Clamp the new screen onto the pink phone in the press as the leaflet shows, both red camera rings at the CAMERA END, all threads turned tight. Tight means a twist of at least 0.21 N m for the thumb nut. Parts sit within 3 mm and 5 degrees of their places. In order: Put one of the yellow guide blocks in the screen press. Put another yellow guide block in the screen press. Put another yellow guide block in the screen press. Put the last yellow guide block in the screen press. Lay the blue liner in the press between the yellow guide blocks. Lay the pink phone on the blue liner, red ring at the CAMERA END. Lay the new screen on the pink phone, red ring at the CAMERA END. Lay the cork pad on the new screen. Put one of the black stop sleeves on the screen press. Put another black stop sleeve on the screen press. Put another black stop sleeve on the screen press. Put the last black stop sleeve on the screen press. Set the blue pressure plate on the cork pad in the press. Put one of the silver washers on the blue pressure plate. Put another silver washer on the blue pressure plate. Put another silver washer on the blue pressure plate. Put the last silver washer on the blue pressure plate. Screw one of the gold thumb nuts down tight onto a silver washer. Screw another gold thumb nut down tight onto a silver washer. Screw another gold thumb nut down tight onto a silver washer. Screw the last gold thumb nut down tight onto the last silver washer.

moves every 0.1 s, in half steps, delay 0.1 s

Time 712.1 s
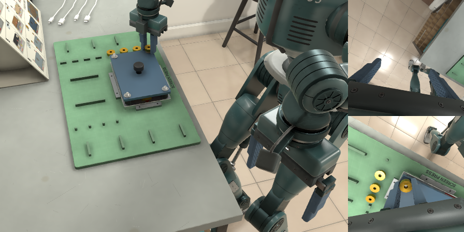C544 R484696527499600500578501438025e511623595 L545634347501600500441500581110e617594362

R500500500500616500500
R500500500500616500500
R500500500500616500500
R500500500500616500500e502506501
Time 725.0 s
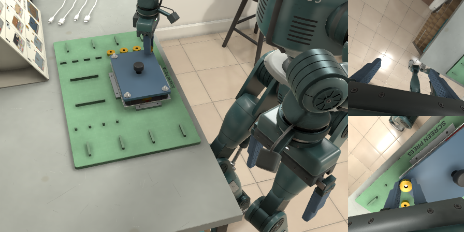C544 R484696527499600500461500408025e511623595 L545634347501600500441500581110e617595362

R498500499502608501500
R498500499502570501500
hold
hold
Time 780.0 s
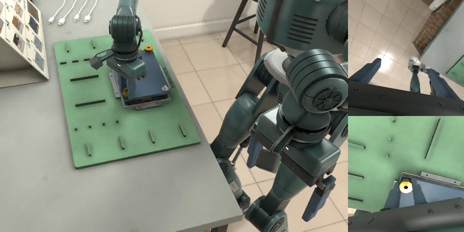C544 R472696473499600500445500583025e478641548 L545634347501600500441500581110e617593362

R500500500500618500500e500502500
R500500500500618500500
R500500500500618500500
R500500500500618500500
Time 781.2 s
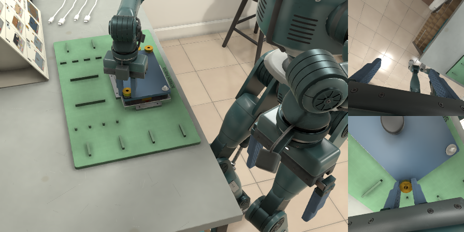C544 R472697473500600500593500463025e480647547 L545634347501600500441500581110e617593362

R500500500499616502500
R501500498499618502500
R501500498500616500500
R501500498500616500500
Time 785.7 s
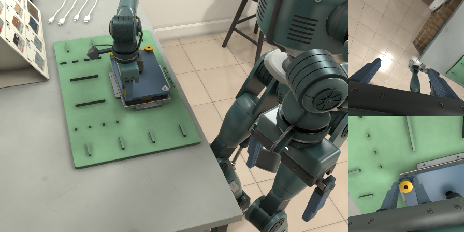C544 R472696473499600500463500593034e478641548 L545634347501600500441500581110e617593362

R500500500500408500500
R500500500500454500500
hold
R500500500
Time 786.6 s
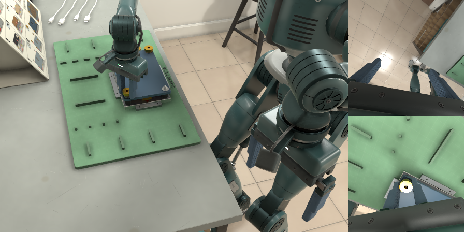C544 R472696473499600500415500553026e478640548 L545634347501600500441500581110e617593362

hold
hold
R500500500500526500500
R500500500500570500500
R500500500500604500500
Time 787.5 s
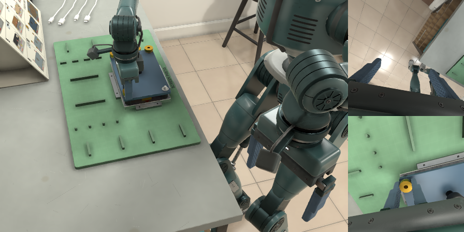C544 R472696473499600500484500599025e478641548 L545634347501600500441500581110e617593362

R500500500500616500500
R500500500500616500500
R500500500498618499500
R500500500498616499500
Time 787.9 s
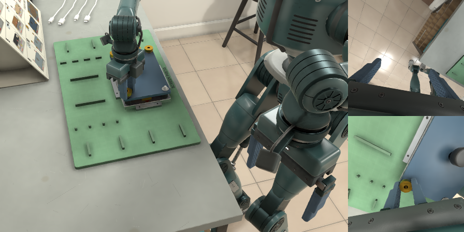C544 R472696473499600500571500570025e479644548 L545634347501600500441500581110e617593362

R500500500500616500500
R500500500500616500500
R500500500500618500500
R500500500500618500500
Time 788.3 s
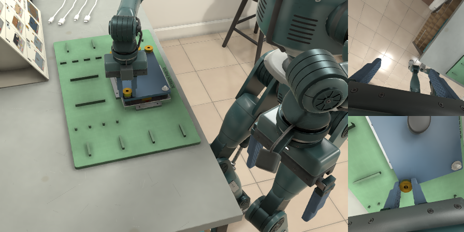C544 R472697473500600500600500505025e480646547 L545634347501600500441500581110e617593362

R500500500500616500500
R500500500500616500500
R500500500500618500500
R500500500499616502500
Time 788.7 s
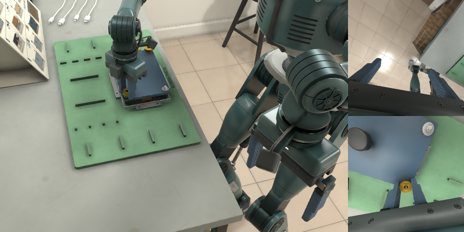C544 R471697473500600500569500428025e481649547 L545634347501600500441500581110e617593362

R501500498499616502500
R501500498500618500500
R501500498500616500500
R501500498500618500500
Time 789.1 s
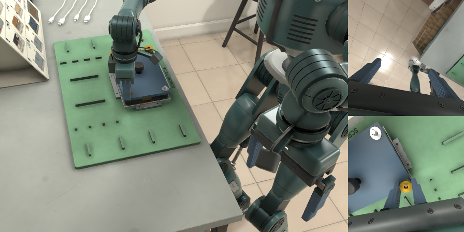C544 R471697473499600500492500400025e482652546 L545634347501600500441500581110e617593362

R501500498500618500500
R501500498500616500500
R501498498500616500500
R501498498500592500500
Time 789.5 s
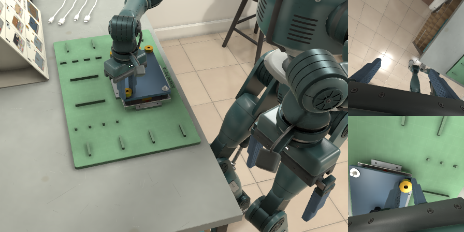C544 R471697473500600500420500440025e484656546 L545634347501600500441500581110e617593362

R501498498499546502500
R501498498499512502500
hold
hold
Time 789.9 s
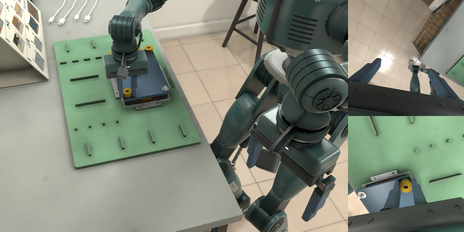C544 R472697473500600500403500477025e485658545 L545634347501600500441500581110e617593362

R501498498500500500510
R501498498500500500509
hold
hold
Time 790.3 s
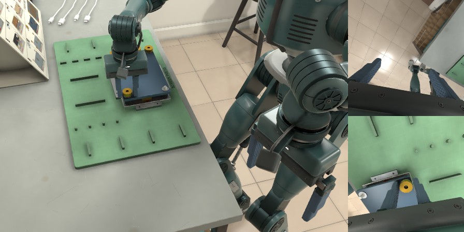C544 R472696473500600500403500478034e485658545 L545634347501600500441500581110e617593362

R500502500500474500500
R500500500500430500500
R500500500500396500500
R500498500500384500500
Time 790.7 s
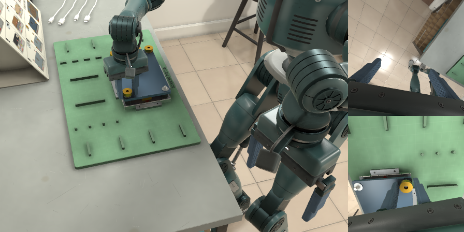C544 R472696473500600500421500439034e484656545 L545634347501600500441500581110e617593362

R499500502500382500500
R499500502500382500500
R500500500500384500500
R500498500500384500500
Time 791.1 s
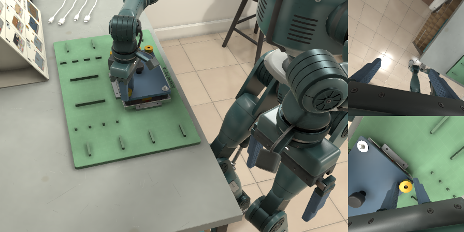C544 R472696473499600500493500400034e482652546 L545634347501600500441500581110e617593362

R500500500500384500500
R500500500500384500500
R500500500500384500500
R500500500500382500500
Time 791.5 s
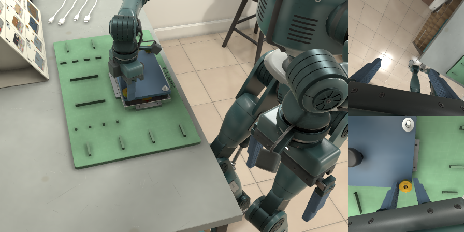C544 R472696473499600500562501422034e481650547 L545634347501600500441500581110e617593362

R500500500500382500500
R500500500500384500500
R500500500500384500500
R500500500500384500500
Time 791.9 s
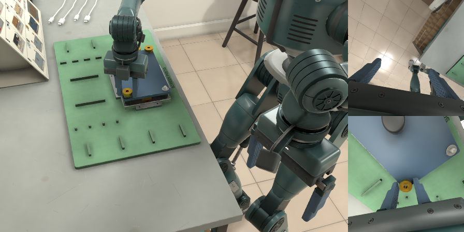C544 R472696473499600500600501495034e480647547 L545634347501600500441500581110e617593362

R500500500500384500500
R499500502500384500500
R499500502500384500500
R500500500500382500500
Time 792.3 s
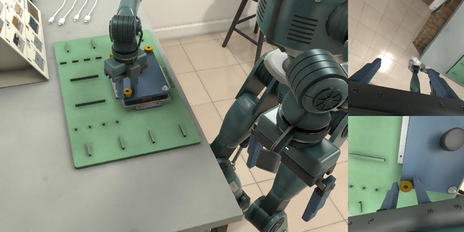C544 R472696473499600500570501571034e479644548 L545634347501600500441500581110e617593362

R501498498500384500500
R500500500502384501500
R500500500502384501500
R500500500500384500500
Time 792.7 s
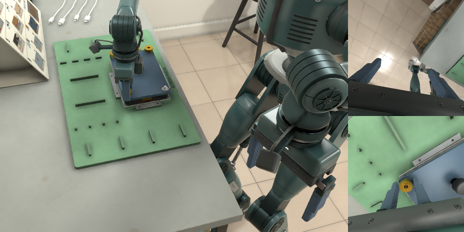C544 R472696473499600500483500598034e478642548 L545634347501600500441500581110e617593362

R500500500500384500500
R500500500500382500500e496482501
R500500500500408500500
R498500501500454500500
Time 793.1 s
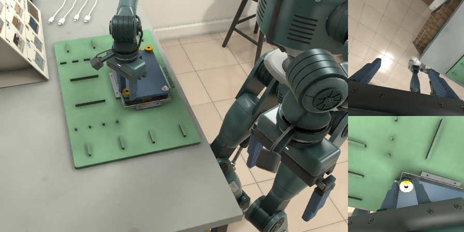C544 R472696473499600500422500562034e478639548 L545634347501600500441500581110e617593362

hold
R500500500
hold
R502500501500500500466
hold
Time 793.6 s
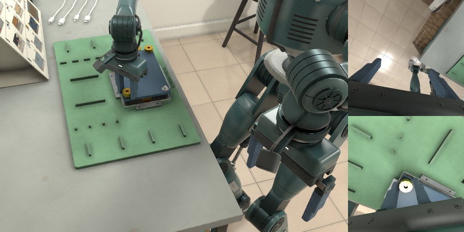C544 R472696473499600500415500553034e478639548 L545634347501600500441500581110e617593362

R500500500
hold
R500500500500526500500
R500500500500570500500
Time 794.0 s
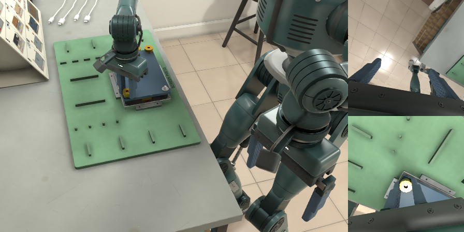C544 R472696473499600500416500554025e478639548 L545634347501600500441500581110e617593362

R500500500500604500500
R500500500500616500500
R500500500500616500500
R500500500500616500500
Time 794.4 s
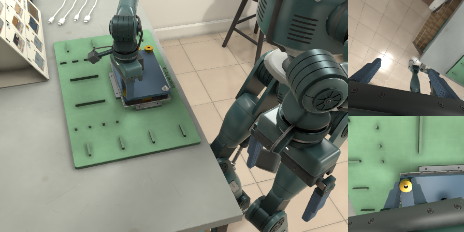C544 R472696473499600500463500593025e478640548 L545634347501600500441500581110e617593362

R500500500500618500500
R500500500500618500500
R500500500500616500500
R500500500498616499500
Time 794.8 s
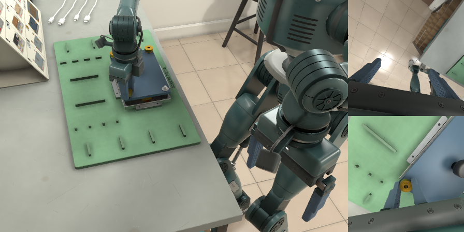C544 R472696473499600500555500584025e479643547 L545634347501600500441500581110e617593362

R500500500498616499500
R500500500500618500500
R500500500500618500500
R502500501500618500500
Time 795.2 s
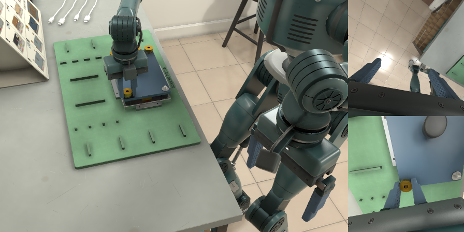C544 R472697473500600500597500525025e479645547 L545634347501600500441500581110e617593362

R502500501500618500500
R502500501500616500500
R502500501500616500500
R502500501500616500500
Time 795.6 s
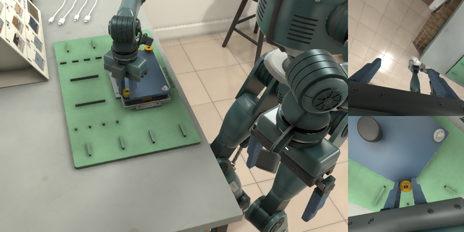C544 R471697473500600500583500444025e480648547 L545634347501600500441500581110e617593362

R502500501500616500500
R502500499499616502500
R502500499499616502500
R502500499500618500500
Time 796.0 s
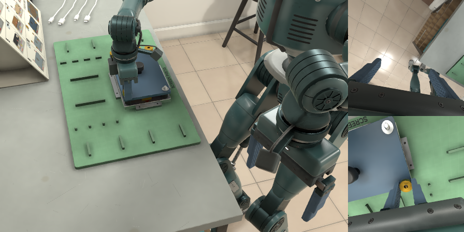C544 R471697473499600500503500400025e482652547 L545634347501600500441500581110e617593362

R502500499498616499500
R502500499498616499500
R502500499498616499500
R503500497498618499500e506514495
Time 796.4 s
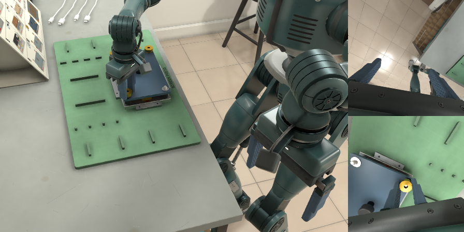C544 R471697473499600500427500432025e484656546 L545634347501600500441500581110e617593362

R503500497498592499500
R501498496498548499500
hold
hold
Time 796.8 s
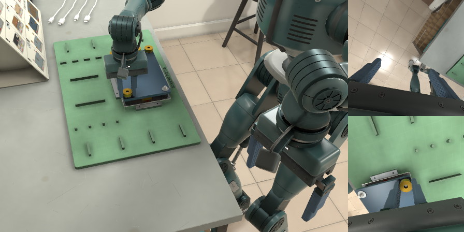C544 R472697473500600501403500478025e484657545 L545634347501600500441500581110e617593362

R501498496498498501510
R501498496498498501509
R500500500
hold
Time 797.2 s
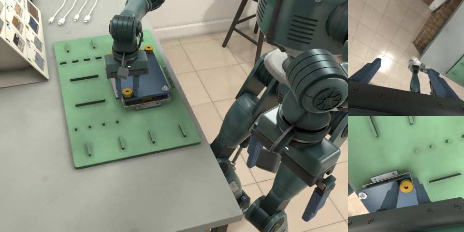C544 R472697473499600500403499478034e484657545 L545634347501600500441500581110e617593362

R500500500500492500500
R500500500500452500500
R500500500502410501500
R500498500502388501500
